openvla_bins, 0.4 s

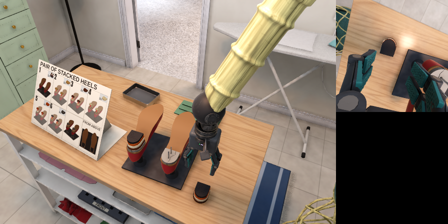R 107 162 816, 1 74 67, -92 -26 30, 70. Base. Camera 1693, -1 -74 -67

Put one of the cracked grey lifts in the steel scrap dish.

76 80 131 128 128 128 159 128 128 128
